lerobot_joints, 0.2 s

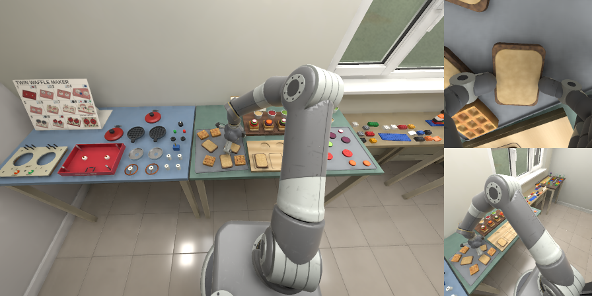R joints 10 44 29 100 -44 51 48, 615 121 19, 2 -1 -100, 90 -43 2, 50, tips 0 -38 163, 30 112 168, 0 35 163, -30 106 171. Torso joints 766. Base. Camera 15 159 778, 61 2 -79, 4 -100 0
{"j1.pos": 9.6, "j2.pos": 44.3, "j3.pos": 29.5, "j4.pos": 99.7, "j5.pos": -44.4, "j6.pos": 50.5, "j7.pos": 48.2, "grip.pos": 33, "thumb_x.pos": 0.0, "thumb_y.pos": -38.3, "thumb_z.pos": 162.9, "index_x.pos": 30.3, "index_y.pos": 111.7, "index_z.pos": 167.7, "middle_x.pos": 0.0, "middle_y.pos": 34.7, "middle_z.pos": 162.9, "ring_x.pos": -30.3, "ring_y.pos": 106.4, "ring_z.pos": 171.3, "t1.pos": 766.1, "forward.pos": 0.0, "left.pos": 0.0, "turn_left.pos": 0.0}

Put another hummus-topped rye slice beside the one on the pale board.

{"j1.pos": 9.6, "j2.pos": 43.9, "j3.pos": 29.5, "j4.pos": 100.0, "j5.pos": -44.3, "j6.pos": 50.5, "j7.pos": 48.3, "grip.pos": 22, "thumb_x.pos": 0.0, "thumb_y.pos": -36.2, "thumb_z.pos": 161.9, "index_x.pos": 30.3, "index_y.pos": 112.4, "index_z.pos": 166.9, "middle_x.pos": 0.0, "middle_y.pos": 30.4, "middle_z.pos": 160.5, "ring_x.pos": -30.3, "ring_y.pos": 112.4, "ring_z.pos": 167.3, "t1.pos": 766.1, "forward.pos": 0.0, "left.pos": 0.0, "turn_left.pos": 0.0}
